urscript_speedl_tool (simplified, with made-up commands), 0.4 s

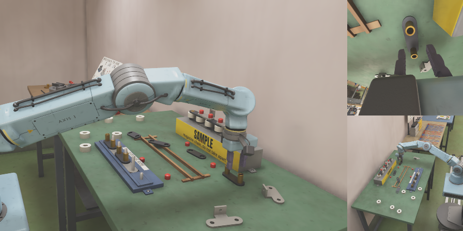R 195 401 880, 0 100 0, 89 0 46, 41. Base. Camera 454, 1 28 96, 100 -5 0

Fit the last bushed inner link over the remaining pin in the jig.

speedl(in_tool([0.008, -0.001, 0.078, -0.02, 0.00, -0.02]), a=5)
rq_move(111)
set_base([0.000, 0.000, 0.000])
